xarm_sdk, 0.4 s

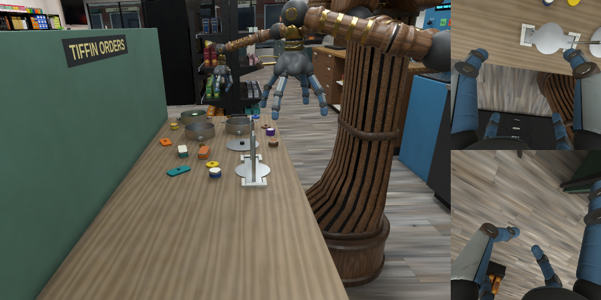R 646 -748 103, 1 2 -100, 96 -27 1, 43, tips 0 -31 179, 146 0 158, 0 31 179, -143 0 160. L 377 534 280, 0 0 -100, 79 -61 -1, 195, tips 0 110 179, 110 0 179, 0 -110 179, -110 0 179. Base. Camera 572 1524 537, 3 -93 -38, -100 -1 -5
right.set_servo_cartesian([645.8, -748.3, 103.2, 179.7, -1.5, 74.2])
right.set_gripper_position(185)
right.move_thumb(0.0, -31.0, 178.9)
right.move_index(145.7, 0.0, 157.7)
right.move_middle(0.2, 31.2, 179.0)
right.move_ring(-143.3, 0.0, 160.1)
left.set_servo_cartesian([376.8, 534.3, 279.9, -179.7, -0.1, 52.6])
left.set_gripper_position(850)
left.move_thumb(0.0, 109.8, 178.8)
left.move_index(109.8, 0.0, 178.8)
left.move_middle(0.0, -109.8, 178.8)
left.move_ring(-109.8, 0.0, 178.8)
base.move(0.0, 0.0, 0.0)

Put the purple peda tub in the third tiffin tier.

right.set_servo_cartesian([646.3, -744.8, 105.8, 179.7, -1.2, 74.2])
right.move_thumb(0.0, -30.4, 179.1)
right.move_index(145.8, 0.0, 157.7)
right.move_middle(0.2, 31.6, 179.2)
right.move_ring(-145.6, 0.0, 158.1)
left.set_servo_cartesian([377.3, 538.7, 277.7, -180.0, 0.2, 52.6])
base.move(-1.5, -3.7, -0.3)
